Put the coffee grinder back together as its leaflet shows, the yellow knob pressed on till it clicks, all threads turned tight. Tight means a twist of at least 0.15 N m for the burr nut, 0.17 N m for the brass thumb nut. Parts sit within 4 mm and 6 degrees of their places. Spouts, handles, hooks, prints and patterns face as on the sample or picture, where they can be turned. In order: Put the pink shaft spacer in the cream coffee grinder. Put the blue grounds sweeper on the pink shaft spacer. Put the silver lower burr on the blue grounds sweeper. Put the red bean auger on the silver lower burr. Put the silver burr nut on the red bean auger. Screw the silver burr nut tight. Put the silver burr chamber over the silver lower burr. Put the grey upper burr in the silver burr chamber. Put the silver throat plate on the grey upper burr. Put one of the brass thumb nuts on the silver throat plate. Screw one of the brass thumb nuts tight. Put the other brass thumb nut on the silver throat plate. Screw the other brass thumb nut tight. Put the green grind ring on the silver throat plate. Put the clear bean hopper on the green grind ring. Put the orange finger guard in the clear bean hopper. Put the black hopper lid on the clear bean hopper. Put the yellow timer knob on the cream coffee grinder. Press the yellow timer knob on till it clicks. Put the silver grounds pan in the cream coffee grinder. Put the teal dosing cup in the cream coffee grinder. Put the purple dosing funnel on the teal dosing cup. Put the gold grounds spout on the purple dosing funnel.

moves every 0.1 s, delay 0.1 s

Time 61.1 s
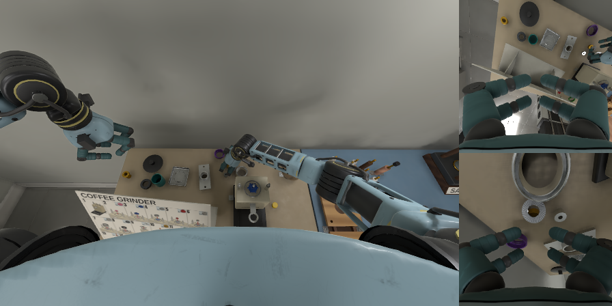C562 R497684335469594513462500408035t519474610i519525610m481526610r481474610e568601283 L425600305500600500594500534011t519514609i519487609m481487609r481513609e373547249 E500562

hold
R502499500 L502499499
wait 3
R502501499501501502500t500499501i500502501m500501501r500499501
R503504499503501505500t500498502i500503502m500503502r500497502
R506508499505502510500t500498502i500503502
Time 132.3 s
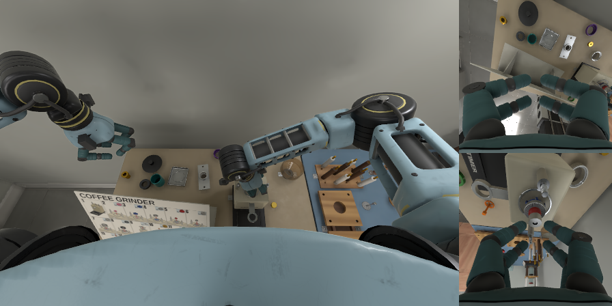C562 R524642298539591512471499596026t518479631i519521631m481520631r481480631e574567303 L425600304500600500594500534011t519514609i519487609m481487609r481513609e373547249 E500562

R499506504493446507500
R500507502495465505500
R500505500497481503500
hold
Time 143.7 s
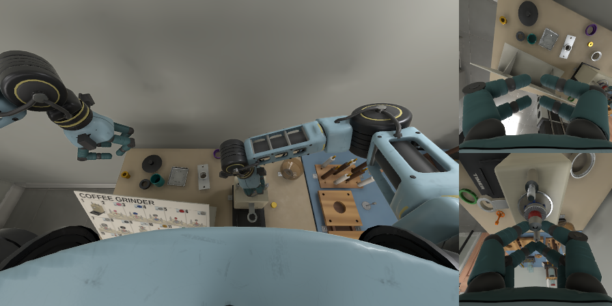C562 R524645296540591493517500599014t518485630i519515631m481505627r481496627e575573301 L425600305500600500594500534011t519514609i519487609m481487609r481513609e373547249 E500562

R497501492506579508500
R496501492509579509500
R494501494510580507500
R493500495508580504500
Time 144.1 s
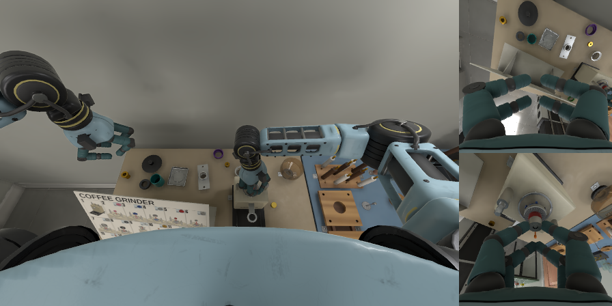C562 R522645293517595474585499553014t518485630i519515631m481505627r481496627e585577296 L425600304500600500594500534011t519514609i519487609m481487609r481513609e372547249 E500562

R492500498503581502500
R492499501497581502500
R493498504491580504500
R495498506487579508500
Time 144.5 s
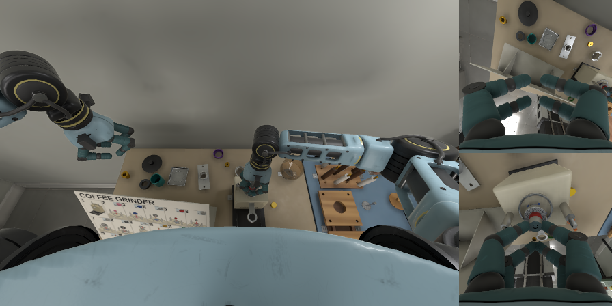C562 R519645293491596473596501471014t518485630i519515631m481505627r481496627e596580287 L425600305500600500594500534011t519514609i519487609m481487609r481513609e373547249 E500562

R497498507490579509500
R498499507493579507500
R499499507497580504500
R500499507499580502500
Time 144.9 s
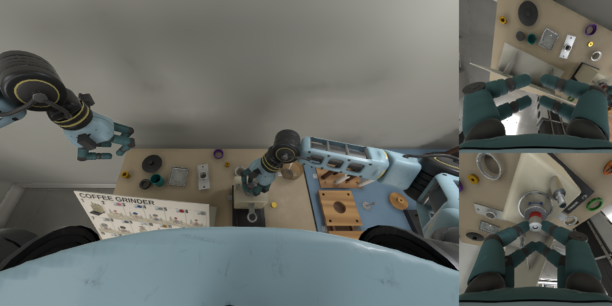C562 R517645295463592484541501409014t518485630i519515631m481505627r481496627e606582276 L425600305500600500594500534011t519514609i519487609m481487609r481513609e373547249 E500562

R502499507500580501500
R503499507500579501500
R503499506499569499500
R503499505497557496500
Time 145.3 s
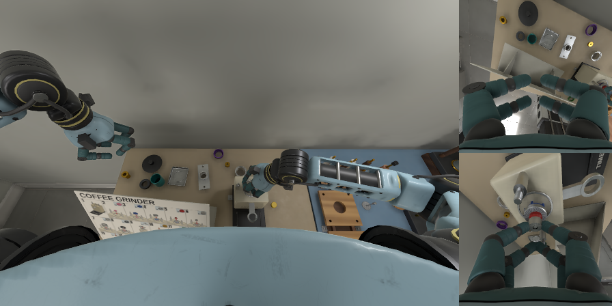C562 R517645298463592515461500408014t517485630i519515631m481505627r481496627e610585267 L425600305500600500594500534011t519514609i519487609m481487609r481513609e373547249 E500562

R502499504497538496500
R501500499501492501500
hold
R501499497
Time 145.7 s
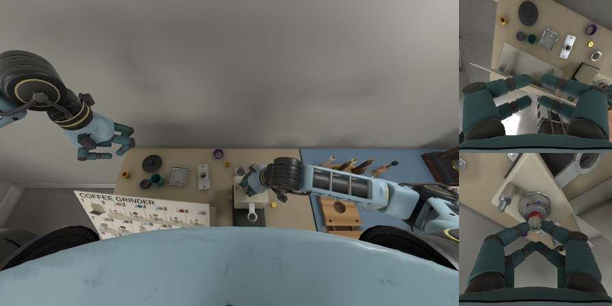C562 R518645299469592522440499420014t517485630i519515631m481505627r481496627e608590265 L425600305500600500594500534011t519514609i519487609m481487609r481513609e373547249 E500562

hold
Ri499459470
R501500499500500500500
R502499499500505500500
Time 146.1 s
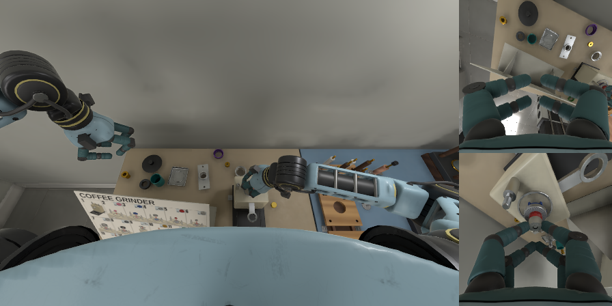C562 R517645299466592521446499416014t518485630i519515631m481505627r481496627e609589264 L425600305500600500594500534011t519514609i519487609m481487609r481513609e373547249 E500562

R502499500501510499500
R502499500501514499500
R502499501501514499500
R502499501501511500500
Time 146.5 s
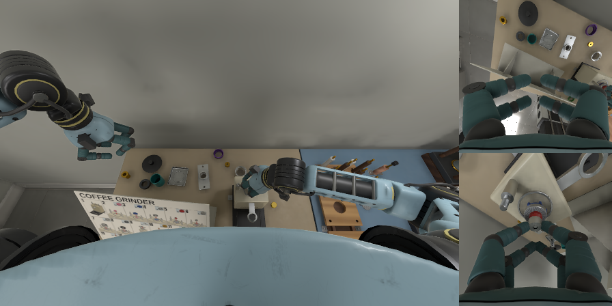C562 R518645299470592525437500423014t517485630i519515631m481505627r481496627e608590264 L425600305500600500594500534011t519514609i519487609m481487609r481513609e373547249 E500562

Ri499459470
Ri499459470
Ri499459470
Ri499459470
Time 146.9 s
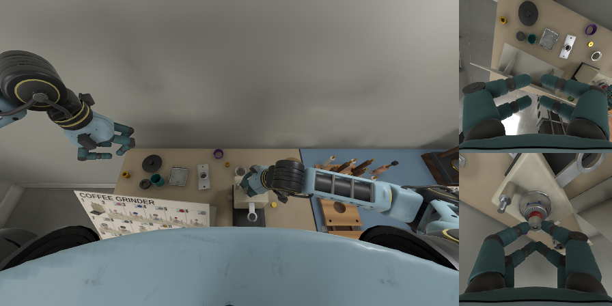C562 R518645299471592527433500426014t517485630i519515631m481505627r481496627e607591263 L425600305500600500594500534011t519514609i519487609m481487609r481513609e373547249 E500562

Ri498459470
R501500499500500500500i498459470
Ri498459470
Ri498459470
Ri498459470
R501500499500500500500i498459470
Ri498459470
Rm500471477r500529476
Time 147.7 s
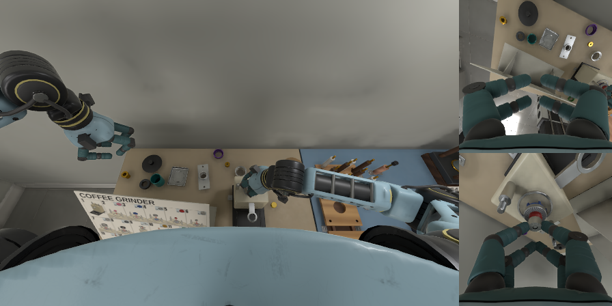C562 R518645299470592526433500425014t517485630i519515631m481505627r481496627e607591263 L425600305500600500594500534011t519514609i519487609m481487609r481513609e373547249 E500562

Rm500472477
Rt501526487i500462475m500475480r500526480
Rt501512495i500481491m500489492r500511492
Rt500499500i500501500m500504500r500496500
Rt500498500i500503500m500506501r500493501
Rt500496500i500504500m500508501r500492501
Rm500505501
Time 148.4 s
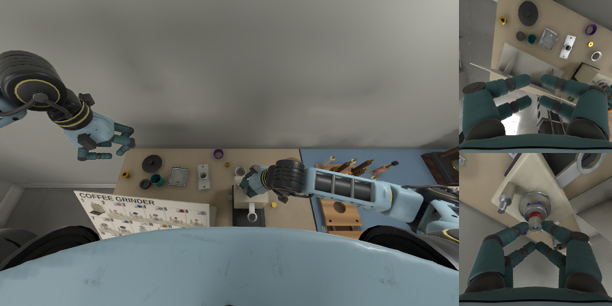C562 R518645299470592526433500426018t517483631i519517631m481509627r481492627e607591263 L425600305500600500594500534011t519514609i519487609m481487609r481513609e373547249 E500562

Rm500502500r500498500
Rt501500500m500504501r500495501
Rt501500500i500501500m500506502r500493502
Rm500507502r500493502
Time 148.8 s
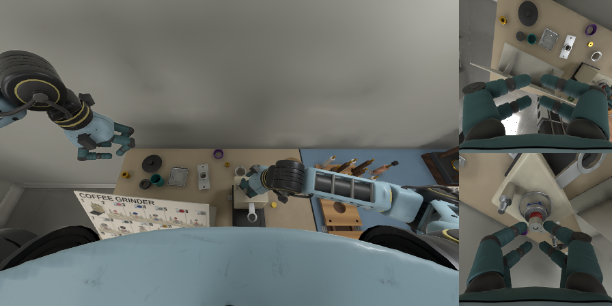C562 R518645299471592526433500426024t518480631i519520631m481515628r481486628e607591263 L425600305500600500594500534011t519514609i519487609m481487609r481513609e373547249 E500562

Rm500505502r500495502
Rt501499500
Rm500502501r500498501
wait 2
R501496499t500491500i500510500m500509500r500491500
R501492500501501499500t500485500i500515500m500515500r500485500
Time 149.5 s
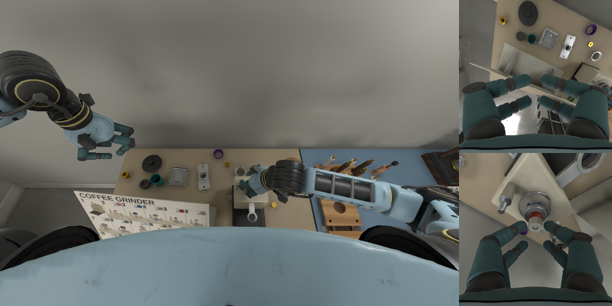C562 R518645299471592526433500426025t519479631i519520631m481521631r481479631e607591263 L425600305500600500594500534011t519514609i519487609m481487609r481513609e373547249 E500562

R501484501500500499500
R500477502500497499500t500493500i500508500m500510500r500492500
R499473505499489498500m500507500
R499474510498480496500m500502500
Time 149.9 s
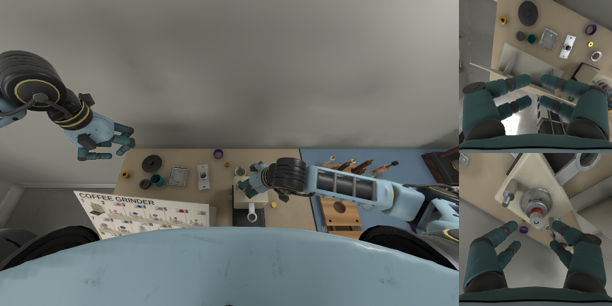C562 R518642299471592526433500426053t519465631i519534631m481534631r481466631e607590264 L425600305500600500594500534011t519514609i519487609m481487609r481513609e373547249 E500562

R498481516497469494500
R497489522496460492500
R497495526496454490500
R496499527497451489500
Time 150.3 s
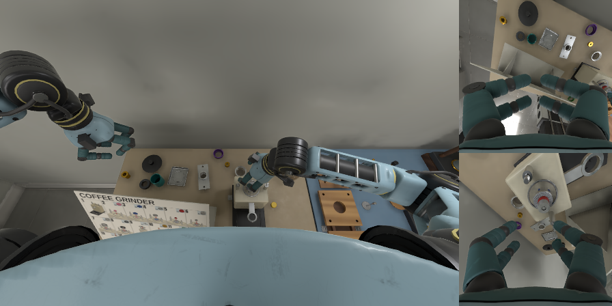C562 R517635304471594516456501410055t519464631i519535631m481536631r481465631e606587271 L425600305500600500594500534011t519514609i519487609m481487609r481513609e373547249 E500562

R496502527498449489500
R496506527500449489500
R496512527502448489500
R496518527503448489500
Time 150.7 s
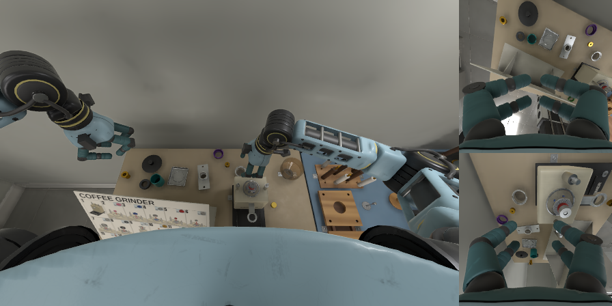C562 R516636312479598499507500400055t519464631i519535631m481536631r481465631e598585282 L425600305500600500594500534011t519514609i519487609m481487609r481513609e373547249 E500562

R496526526505448489500
R496532525506449490500
R496539523507453492500
R497545520507458494500
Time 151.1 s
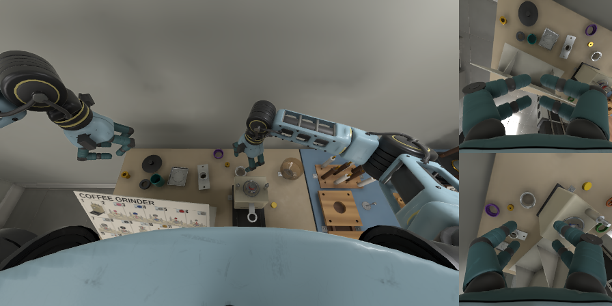C562 R515643320492600494558500419055t519464631i519535631m481536631r481465631e588583290 L425600304500600500594500534011t519514609i519487609m481487609r481513609e373547249 E500562

R498553515506468496500
R500559510505478497500
R501561505
R501558502503494500500
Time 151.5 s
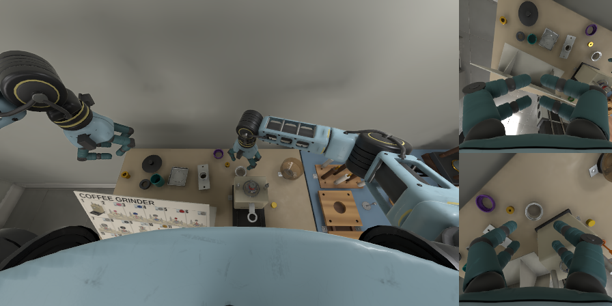C562 R514658326500600498585499447055t519464631i519535631m481536631r481465631e580585293 L425600304500600500594500534011t519514609i519487609m481487609r481513609e373547249 E500562

R501548500
R501535498
R501521498
R501510498501500500500
